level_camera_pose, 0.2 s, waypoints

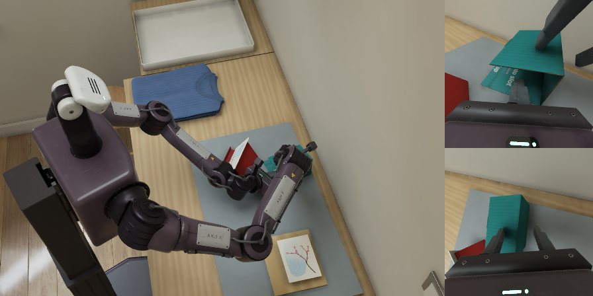R 184 1443 1007, 20 88 43, 57 25 -78, 60. L 133 1520 1038, 67 47 58, 66 -1 -75, 0. Base. Camera 1544, -3 79 61, 100 4 0
R546861502520588543557525422060 L533880510567547558566499425000 B500500500

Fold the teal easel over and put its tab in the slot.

R544865508514589543559527424060 L533882510566549557566500425000
